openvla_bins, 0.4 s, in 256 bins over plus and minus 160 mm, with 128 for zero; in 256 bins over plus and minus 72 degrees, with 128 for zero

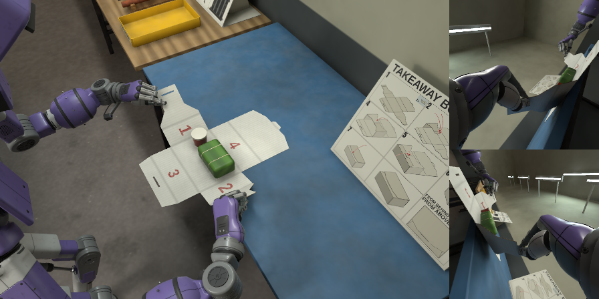R 43 120 916, 52 -27 81, -41 -91 -4, 0, tips 15 41 124, 19 52 125, 6 44 64, -10 42 57. L -196 -148 1205, 95 26 16, -21 19 96, 0, tips 15 -40 124, 17 -52 125, 6 -44 65, -10 -42 58. Base. Camera 867, -7 -66 -75

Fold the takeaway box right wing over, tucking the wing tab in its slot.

115 97 125 85 148 114 0 128 128 128 128 128 128 128 128 127 128 129 127 128 128 128 128 128 128 0 128 128 128 128 128 128 128 128 128 128 128 128 128 128 128
